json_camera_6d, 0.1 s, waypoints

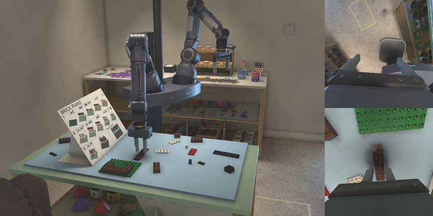R -106 207 1567, 3 95 31, -94 -8 33, 30. L 375 -243 2011, 3 95 31, -76 22 -61, 110. Base. Camera 719, -3 -95 -31
{"right": {"position": [-0.106, 0.207, 1.567], "rotation": [-0.335, 0.299, -0.894, -0.942, -0.075, 0.328], "gripper": 0.030}, "left": {"position": [0.375, -0.243, 2.011], "rotation": [0.648, 0.220, -0.729, -0.761, 0.221, -0.610], "gripper": 0.110}, "base": [0.000, 0.000, 0.000]}

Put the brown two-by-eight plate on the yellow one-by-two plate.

{"right": {"position": [-0.105, 0.216, 1.569], "rotation": [-0.331, 0.310, -0.891, -0.943, -0.069, 0.326], "gripper": 0.030}, "left": {"position": [0.375, -0.243, 2.011], "rotation": [0.648, 0.219, -0.730, -0.761, 0.221, -0.610], "gripper": 0.110}, "base": [-0.001, 0.000, -0.001]}
